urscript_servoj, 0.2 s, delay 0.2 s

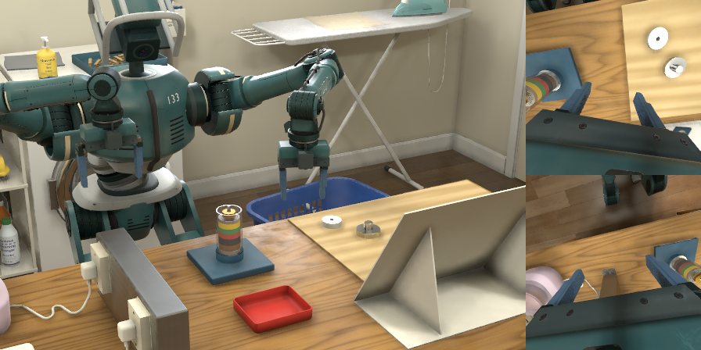R joints 126 47 -98 111 -60 98 -115, 375 -180 208, 0 0 -100, 0 100 0, 110. L joints 120 37 -113 85 113 -89 20, 512 218 143, 0 1 -100, 37 93 1, 76. Torso joints 257. Base. Camera 2027 -637 902, -83 41 -38, 45 89 0
servoj([2.2062, 0.8152, -1.7190, 1.9451, -1.0514, 1.7102, -2.0075]) # right
rq_move(0) # right
servoj([2.0879, 0.6537, -1.9792, 1.4751, 1.9763, -1.5484, 0.3508]) # left
rq_move(79) # left
set_torso([0.257])
set_base([0.000, 0.000, 0.0000])

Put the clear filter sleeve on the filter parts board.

servoj([2.2076, 0.8148, -1.7178, 1.9427, -1.0495, 1.7121, -2.0087]) # right
servoj([2.0828, 0.4611, -1.8792, 1.4018, 2.0323, -1.5961, 0.2117]) # left
set_torso([0.256])
set_base([0.000, 0.000, -0.0001])
